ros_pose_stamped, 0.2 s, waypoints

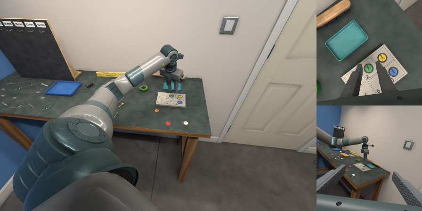R 590 -87 257, 11 99 -7, 99 -10 10, 128. L 652 546 65, 25 5 -97, 20 -98 0, 36. Camera 110 64 593, 48 56 -68, 75 -66 0
right_pose: {position: {x: 0.5905, y: -0.0871, z: 0.2567}, orientation: {x: -0.520, y: -0.515, z: -0.529, w: 0.429}}
right_gripper: {position: 0.1280}
left_pose: {position: {x: 0.6515, y: 0.5464, z: 0.0651}, orientation: {x: -0.986, y: -0.102, z: -0.130, w: 0.012}}
left_gripper: {position: 0.0363}

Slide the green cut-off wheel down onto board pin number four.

right_pose: {position: {x: 0.5905, y: -0.0871, z: 0.2564}, orientation: {x: -0.520, y: -0.515, z: -0.529, w: 0.429}}
left_pose: {position: {x: 0.6518, y: 0.5514, z: 0.0380}, orientation: {x: -0.986, y: -0.102, z: -0.130, w: 0.012}}
